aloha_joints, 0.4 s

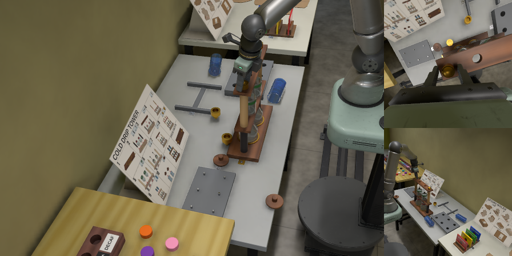R joints -3 11 31 114 -16 52 57, 437 208 351, 16 -4 -99, -25 -97 0, 47. Torso joints 538. Camera 178 1348 1217, 28 -69 -67, -95 -30 -8
[-0.052, 0.191, 0.546, 1.984, -0.284, 0.902, 1.000, 0.43, 0.538]

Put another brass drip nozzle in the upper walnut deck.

[0.016, 0.243, 0.584, 1.919, -0.177, 1.000, 0.689, 0.43, 0.538]
